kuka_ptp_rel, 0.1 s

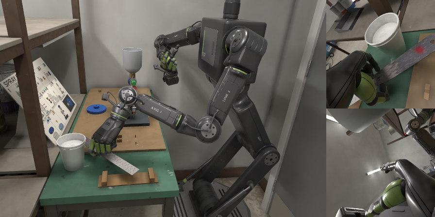R joints 64 54 -124 130 54 71 131, 246 -75 346, -21 31 93, 63 77 -12, 96, tips 15 -12 123, 23 105 124, 6 107 125, -10 40 66, -21 39 59. L joints 25 15 -17 94 -8 -91 55, 541 267 40, 1 -3 -100, -74 -67 2, 17, tips 17 -24 107, 17 -69 108, 6 -43 69, -10 -41 62, -22 -40 56. Torso joints 455. Base. Camera 477 998 534, -17 -90 -40, -98 17 4

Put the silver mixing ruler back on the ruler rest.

L: PTP_REL {A1 0.24, A2 0.07, A3 0.13, A4 0.78, A5 0.13, A6 -0.95, A7 -0.32}
L: GRIP(2.7)
